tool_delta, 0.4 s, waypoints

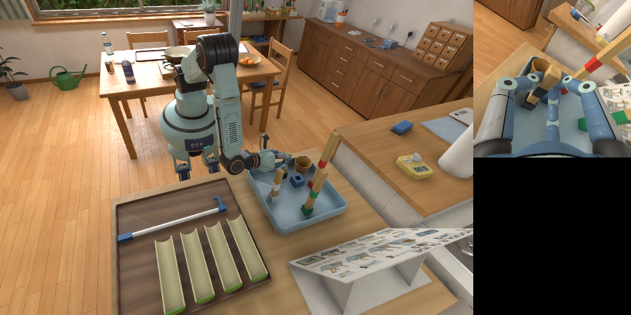R 235 646 667, 88 28 38, 40 -2 -92, 13, tips 0 -23 146, 6 7 143, -8 7 143. Base. Camera 773, 3 70 72, 100 -5 0

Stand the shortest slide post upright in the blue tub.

R490500503500500500487t500525486i500482495m500484495 B500500500
